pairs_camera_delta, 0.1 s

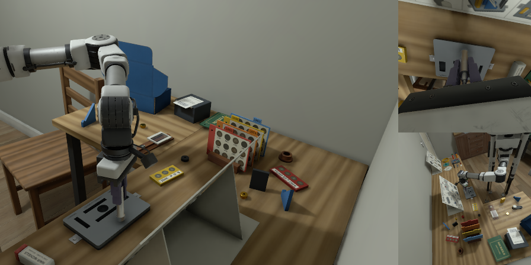R -192 153 760, -9 88 47, -20 45 -87, 17. Base. Camera 606, 9 -88 -48

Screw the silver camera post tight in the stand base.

position x=+0 y=+1 z=+0 rotation rx=-2.4 ry=+24.5 rz=+13.3 grip=-17
